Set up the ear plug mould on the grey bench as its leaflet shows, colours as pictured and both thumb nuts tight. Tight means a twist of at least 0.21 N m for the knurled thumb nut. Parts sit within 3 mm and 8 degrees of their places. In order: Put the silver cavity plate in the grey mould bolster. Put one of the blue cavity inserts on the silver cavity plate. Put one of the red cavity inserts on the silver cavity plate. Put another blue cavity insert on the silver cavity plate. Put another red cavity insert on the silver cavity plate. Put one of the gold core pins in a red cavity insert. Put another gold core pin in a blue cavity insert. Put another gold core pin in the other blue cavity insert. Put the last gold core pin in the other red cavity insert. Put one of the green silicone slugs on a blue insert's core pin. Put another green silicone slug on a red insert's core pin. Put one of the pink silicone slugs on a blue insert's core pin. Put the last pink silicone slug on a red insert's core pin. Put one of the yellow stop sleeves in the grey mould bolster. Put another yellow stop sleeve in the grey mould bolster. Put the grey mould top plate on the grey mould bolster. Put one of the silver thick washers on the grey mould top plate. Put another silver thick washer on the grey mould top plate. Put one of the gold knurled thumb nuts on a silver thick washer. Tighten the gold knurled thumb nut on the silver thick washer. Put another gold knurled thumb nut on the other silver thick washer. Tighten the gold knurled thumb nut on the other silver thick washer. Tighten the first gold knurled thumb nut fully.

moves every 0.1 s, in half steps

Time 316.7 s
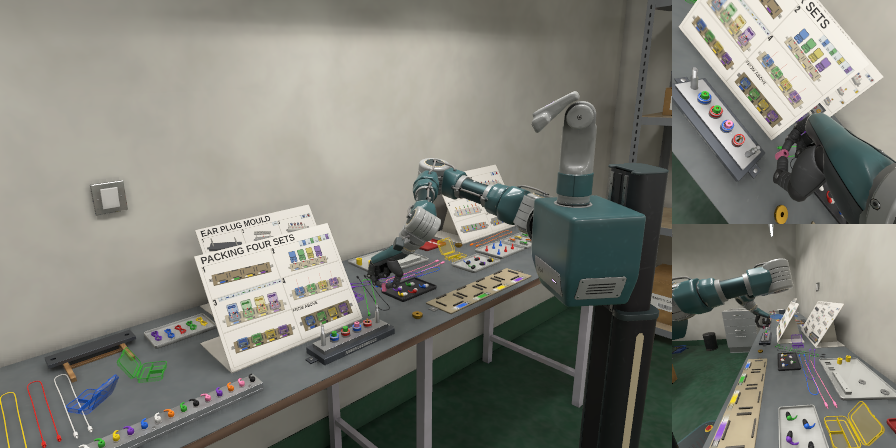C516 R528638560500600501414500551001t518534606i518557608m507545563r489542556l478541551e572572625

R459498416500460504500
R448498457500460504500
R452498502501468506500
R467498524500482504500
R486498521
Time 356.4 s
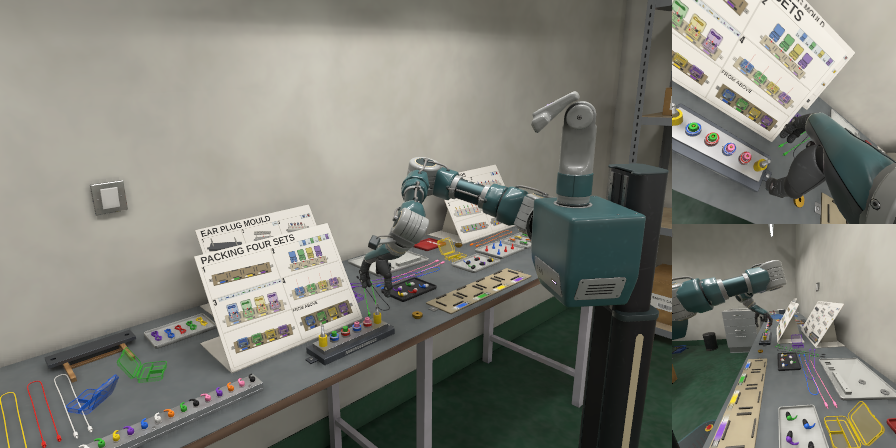C516 R523635556498600501439498579065t515507624i524587625m506587626r490540566l479539559e563570613

B516513500
B521516500
B526520500
B530523500
B533526499
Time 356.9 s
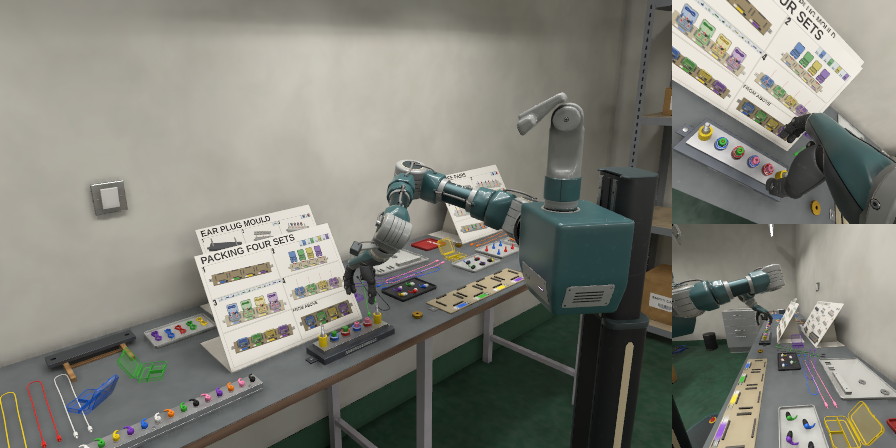C516 R510635546498600501439498579065t515507624i524587625m506587626r490540566l479539559e553570604

B537529499
B541532499
B544535500
R501498497 B547538500
B550540500
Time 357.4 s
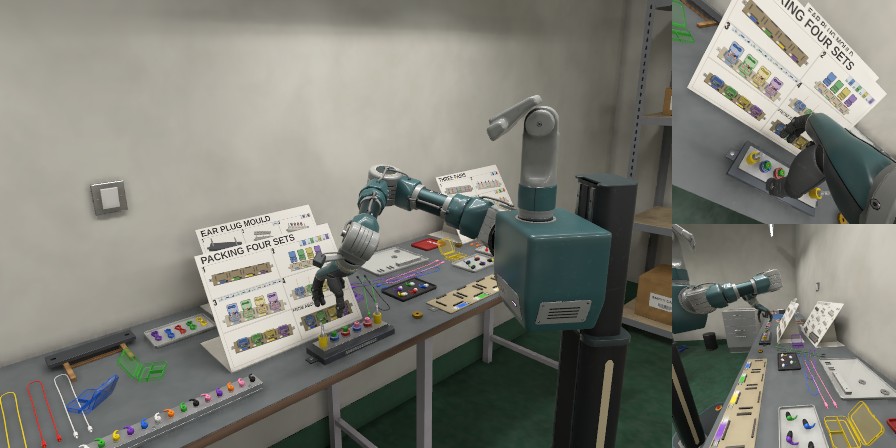C516 R489635528498600501439498580065t515507624i524587625m506587626r490540566l479539559e532570587

B553542499
B556543499
B558545499
B559546500
B560548500
